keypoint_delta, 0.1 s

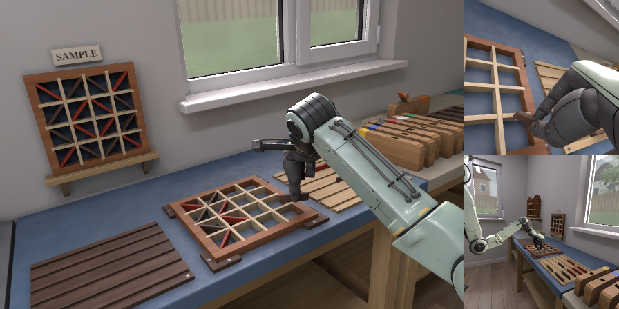R 118 387 705, -1 100 7, 12 -7 99, 0, tips 19 44 148, 22 65 150, 8 54 76, -13 52 67. Base. Camera 449, -3 37 93, 100 9 0

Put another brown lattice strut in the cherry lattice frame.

R454503473498500498503500498t501513496i502488496m500499500r500500500 B500500500
